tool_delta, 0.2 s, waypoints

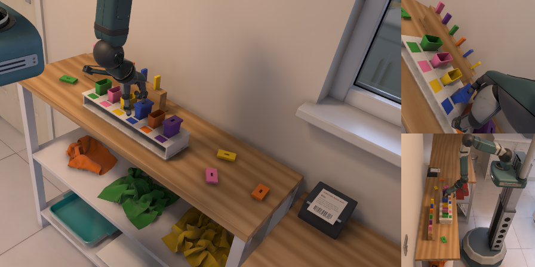R -106 623 984, 15 99 -5, 41 -2 91, 45, tips 15 5 124, 13 87 124, 6 44 74. Camera 737, 9 58 81, 99 -15 0

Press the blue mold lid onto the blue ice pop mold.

R501498511504501499501t500500500i503501501m500500500
